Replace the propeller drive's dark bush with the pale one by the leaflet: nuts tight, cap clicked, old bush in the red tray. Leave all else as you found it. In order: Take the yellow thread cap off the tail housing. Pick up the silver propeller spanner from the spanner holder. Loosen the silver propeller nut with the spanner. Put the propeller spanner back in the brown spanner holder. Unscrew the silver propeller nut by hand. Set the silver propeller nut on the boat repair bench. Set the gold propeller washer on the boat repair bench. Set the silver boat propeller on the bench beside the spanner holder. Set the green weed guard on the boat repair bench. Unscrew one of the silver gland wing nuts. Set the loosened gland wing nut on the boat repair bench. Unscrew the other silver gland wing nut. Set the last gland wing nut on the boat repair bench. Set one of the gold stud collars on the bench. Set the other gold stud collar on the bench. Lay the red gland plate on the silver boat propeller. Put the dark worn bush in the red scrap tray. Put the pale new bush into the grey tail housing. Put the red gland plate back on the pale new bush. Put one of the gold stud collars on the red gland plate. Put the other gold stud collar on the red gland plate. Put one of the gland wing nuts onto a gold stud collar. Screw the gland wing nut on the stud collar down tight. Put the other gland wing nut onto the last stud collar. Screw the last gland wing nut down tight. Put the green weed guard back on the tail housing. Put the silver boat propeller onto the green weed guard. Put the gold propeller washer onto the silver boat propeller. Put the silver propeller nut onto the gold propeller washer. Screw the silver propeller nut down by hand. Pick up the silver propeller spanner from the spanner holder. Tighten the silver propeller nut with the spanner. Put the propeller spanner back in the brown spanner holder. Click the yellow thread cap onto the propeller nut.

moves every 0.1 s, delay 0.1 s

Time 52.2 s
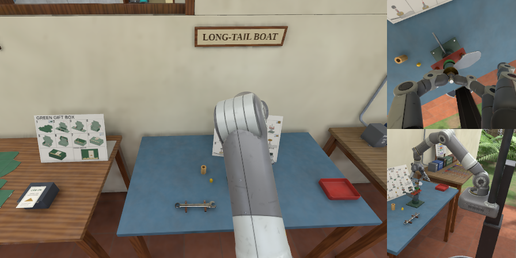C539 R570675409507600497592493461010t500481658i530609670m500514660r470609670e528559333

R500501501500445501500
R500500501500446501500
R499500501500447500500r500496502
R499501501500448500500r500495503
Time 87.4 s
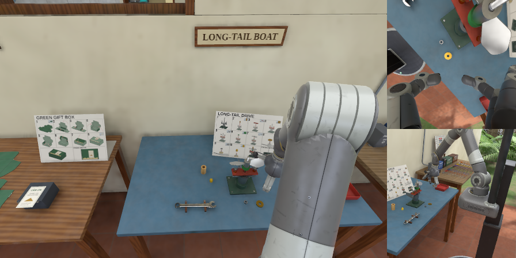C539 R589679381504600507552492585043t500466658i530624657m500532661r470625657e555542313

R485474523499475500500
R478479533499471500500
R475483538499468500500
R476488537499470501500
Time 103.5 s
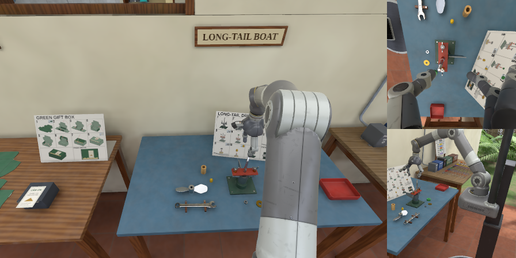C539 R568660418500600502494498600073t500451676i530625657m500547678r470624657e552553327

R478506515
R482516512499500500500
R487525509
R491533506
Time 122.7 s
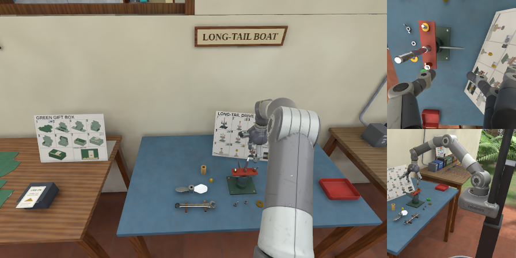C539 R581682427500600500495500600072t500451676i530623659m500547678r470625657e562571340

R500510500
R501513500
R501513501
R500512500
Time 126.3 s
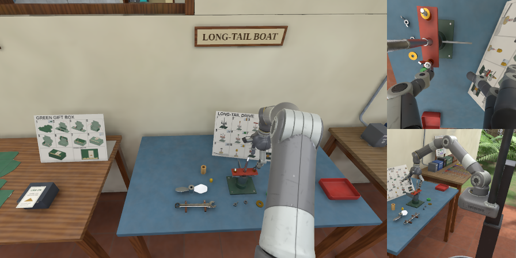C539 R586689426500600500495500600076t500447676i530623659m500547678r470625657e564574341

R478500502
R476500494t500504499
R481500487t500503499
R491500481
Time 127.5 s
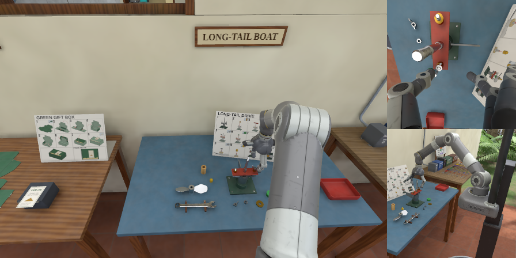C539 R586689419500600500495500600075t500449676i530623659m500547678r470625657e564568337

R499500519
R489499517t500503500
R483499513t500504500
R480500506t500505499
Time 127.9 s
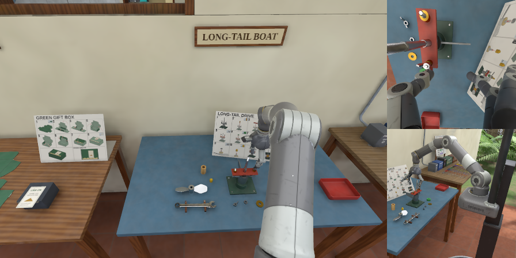C539 R585689426500600500494500600077t500447676i530623659m500547678r470625657e564574341

R476500499t500506499
R479500490
R485500483t500502500
R495500480
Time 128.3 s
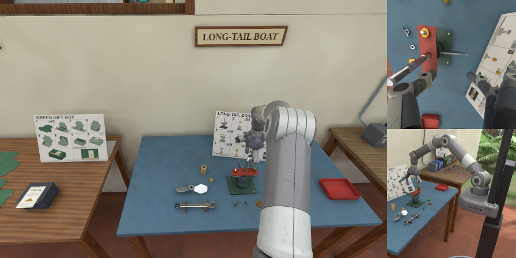C539 R578689425500600500494500600070t500454675i530623659m500547678r470625657e560572341

R503500480t500498501
R512500483t500496501
R518500488t500495501
R521500496t500495500
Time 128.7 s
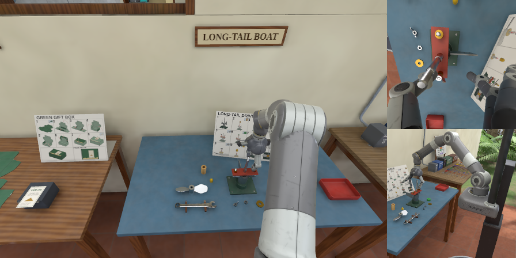C539 R579689417500600500495500600069t500455676i530623659m500547678r470625657e561566337

R521500504t500495500
R517500512
R511500517
R503500519
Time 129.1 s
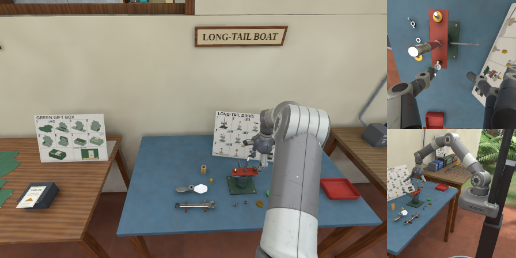C539 R587689420499600500495500600075t500448676i530623659m500547678r470625657e564568337

R495499519t500502500
R487499515t500504500
R481499510t500505500
R478500502t500506500
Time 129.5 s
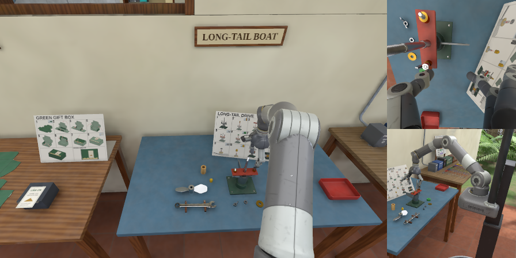C539 R584688427500600500494500600076t500447676i530623659m500547678r470625657e563574341

R476501494t500505500
R482500487
R491500481
R500500480t500498500
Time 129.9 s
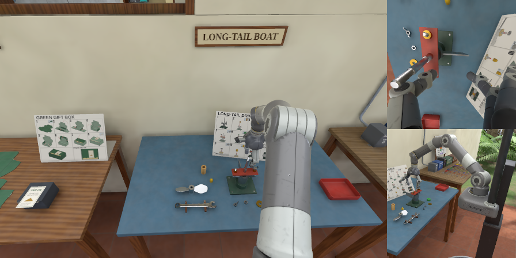C539 R577688423500600500494500600069t500454676i530623659m500547678r470625657e560571340

R507500482t500497500
R514500487
R519500493
R519500500
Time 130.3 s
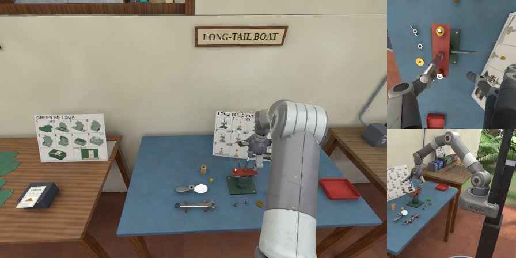C539 R580688417500600500495500600071t500452676i530623659m500547678r470625657e561566336

R517500505
R509500500
R501500492
R499499493
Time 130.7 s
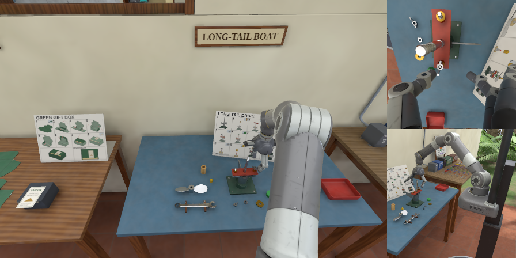C539 R586689417499600500495500600072t500452676i530623659m500547678r470625657e564567336

R499499498
R499501500
hold
Rt500504494i500502498m500496494
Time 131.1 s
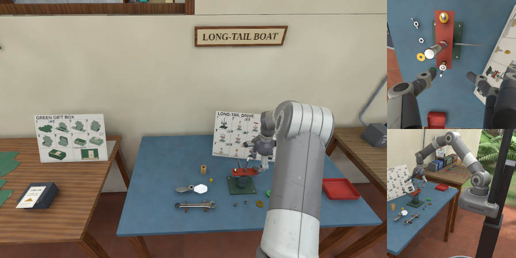C539 R586689415500600500495500600072t500452676i530623659m500547678r470625657e564566335

R498500498501500501500t500508488m500488482
R496501495502500503500t500511483m500488483
R495502490503500504500t500511486m500490488
R494503488504500505500t500508491m500490496
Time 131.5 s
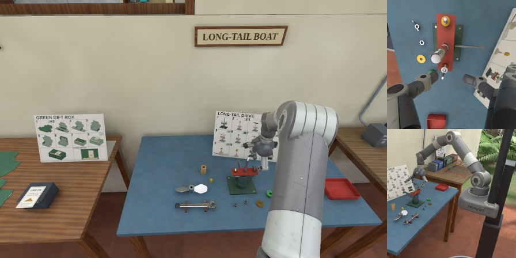C539 R585689414497600502495498600050t500461664i530622659m500534662r470625657e565565334

R494504490504500505500m500489499
R496504493503500504500t500503499m500495500
R498504497501500502500t500502501m500495500
R499506499t500505502m500497500
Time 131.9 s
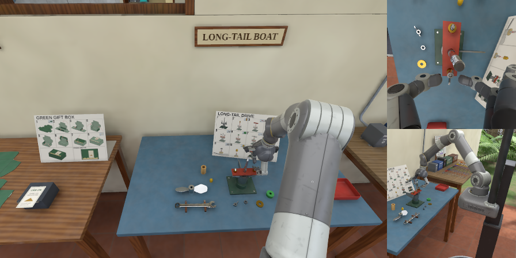C539 R582691410491599507495493600033t500468656i530622659m500525660r470625657e568561330

R500506500t500507501
R501505500t500505500
R501502500t500504500
Rt500499500m500498500r500499501
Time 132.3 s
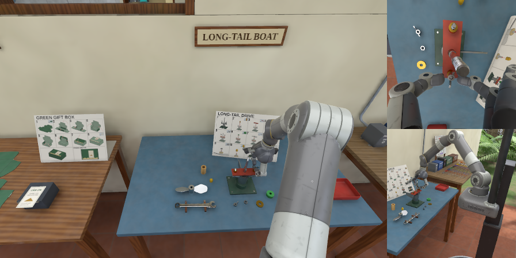C539 R582693410491599506495493600025t500474658i530622659m500522660r470625657e569562331

Rt500501499i500499500m500495498r500495504
Rt500499500i500503498m500499500r500500501
Rt500503500m500498500r500501499
Rt500505500m500497501
Rt500505500m500496501
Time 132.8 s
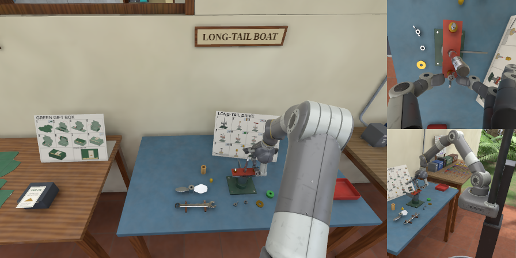C539 R582693410491599507495493600022t500474658i530621660m500519659r470623658e569563331

Rt500505500m500496500
Rt500504500m500495500
Rt500504500m500495500
Rt500504500m500495500
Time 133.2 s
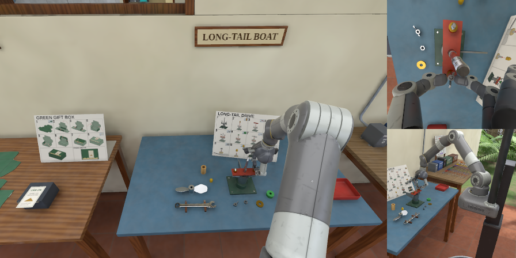C539 R582693410491599507495493600012t500480658i530623658m500515660r470624657e569563331

Rt500504500m500501500
Rt500499500m500499500
Rt500501499i500500499m500496498r500498502
Rt500501498i500496503m500493497r500493506
R500498500i500494505m500494497
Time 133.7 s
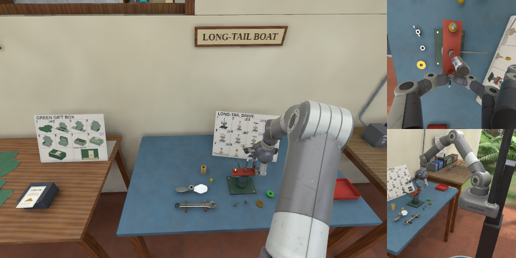C539 R582693410491599507495493600008t500482658i530623659m500514660r470624657e569562331

R500493499t500503498i500495504m500494497r500492506
R500485499i500496503m500493497r500492506
R502481500i500496503r500492506
R508487500i500497502r500492505
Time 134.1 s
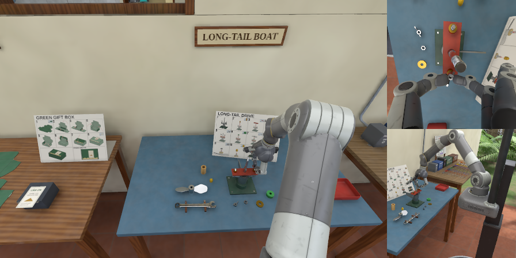C539 R582690410491599507495493600007t500482657i530613667m500512660r470615664e568561330

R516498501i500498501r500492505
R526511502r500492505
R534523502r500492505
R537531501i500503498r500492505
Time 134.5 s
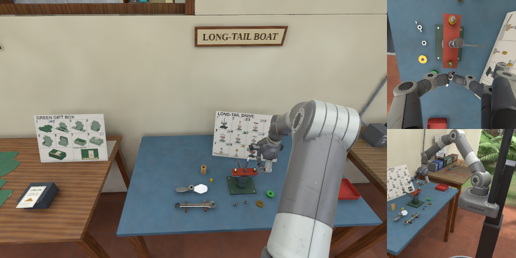C539 R589688411491599506495493600007t500482658i530605672m500512660r470606670e572562330

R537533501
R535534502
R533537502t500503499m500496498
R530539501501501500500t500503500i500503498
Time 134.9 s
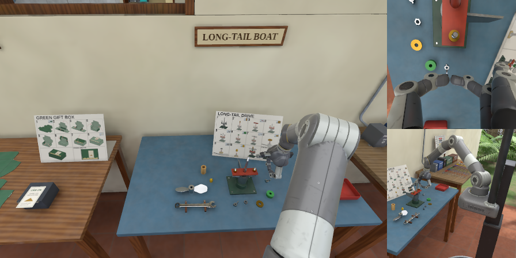C539 R605703412490599506495494600000t500484656i530605672m500507658r470599675e581575334

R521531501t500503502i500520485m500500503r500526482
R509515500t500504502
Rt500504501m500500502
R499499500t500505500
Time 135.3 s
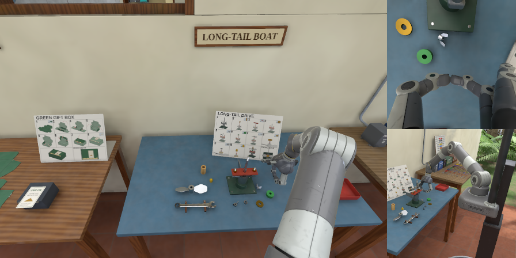C539 R614716412490599506496493600000t500486658i530616664m500507660r470616664e587586337

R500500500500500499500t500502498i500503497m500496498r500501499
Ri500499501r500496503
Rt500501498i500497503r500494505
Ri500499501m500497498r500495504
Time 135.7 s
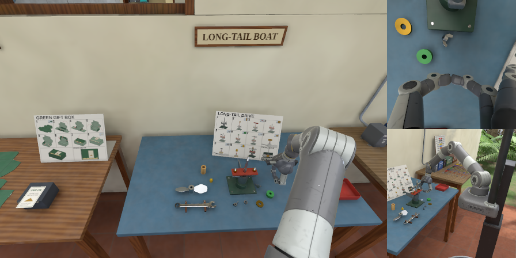C539 R614715412491599507496493600000t500488658i530621660m500507660r470622659e587586337

R500500500t500498499i500500499m500503499r500499501
Rt500492501i500504496m500510500r500504497
Rt500489501i500505496m500514500r500506495
Rt500491500i500508492
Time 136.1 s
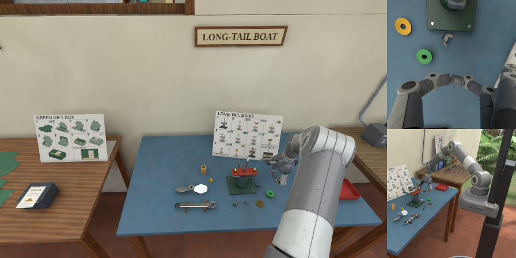C539 R614715412491599507496493600000t500486658i530619662m500508660r470619662e587586337

Ri500505496r500502498
Ri500503498r500503497
hold
hold
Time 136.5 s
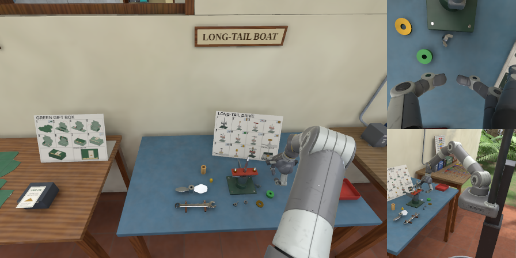C539 R614715412491599507496493600021t500477658i530625657m500521660r470622659e587586337

hold
hold
hold
R494501498500501502500t500499500m500501500
R487501497501503505500
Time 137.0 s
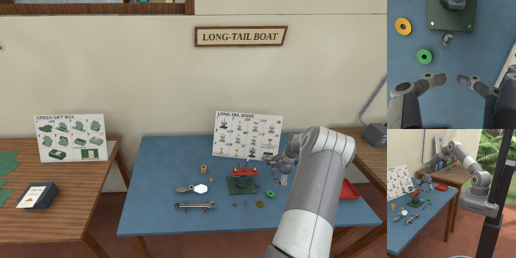C539 R614715412491599507496493600021t500477658i530624658m500521660r470622659e587586337

R482502495502505510500
R479503494502508513500
R477503494502509515500
R476504494503509516500
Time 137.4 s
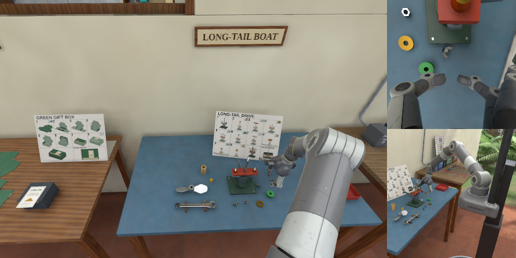C539 R607716410479597510504491599023t500476657i530624658m500522660r470622659e591585334

R478505494504508515500
R480507494504507513500
R485508496503506509500
R491508498502504506500
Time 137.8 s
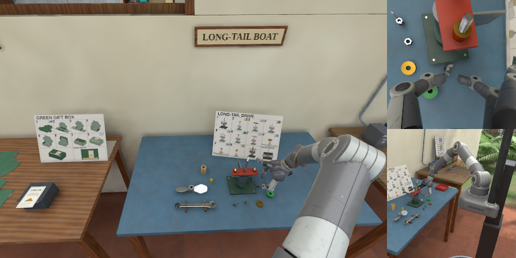C539 R597718408462591517517489598023t500476657i530624658m500522660r470622659e599587329

R496505498
hold
hold
hold
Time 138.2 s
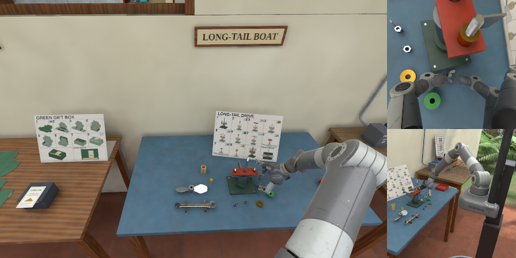C539 R594721407457588521523488597023t500476657i530624658m500522660r470622659e602589327

hold
R500505500500499500500
R499511500500498500500
R499514500
